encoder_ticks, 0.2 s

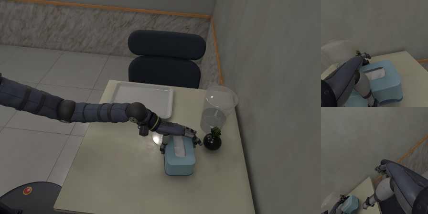R joints 15 17 -7 139 14 -71 92, 533 -148 276, 61 75 -26, 77 -63 -1, 96, tips 15 -12 123, 21 106 124, 4 106 125, -13 107 122, -28 104 102. L joints 41 18 -16 74 22 -52 33, 755 225 96, 37 -35 -86, -92 -28 -28, 96, tips -5 17 116, 21 -126 110, 3 -102 123, -14 -104 119, -30 -122 87. Torso joints 611. Camera 695 -184 764, -4 68 -73, 99 11 4
2216,2237,1973,3624,2210,1240,3096,96,15,-12,123,21,106,124,4,106,125,-13,107,122,-28,104,102,2516,2253,1865,2894,2302,1455,2427,96,-5,17,116,21,-126,110,3,-102,123,-14,-104,119,-30,-122,87,611

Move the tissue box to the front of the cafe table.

2215,2237,1973,3625,2209,1240,3096,96,15,-12,123,21,106,124,4,106,125,-13,107,122,-28,104,102,2418,2278,1882,3068,2278,1386,2476,96,-6,0,119,21,-126,110,4,-84,123,-14,-95,121,-30,-123,87,611
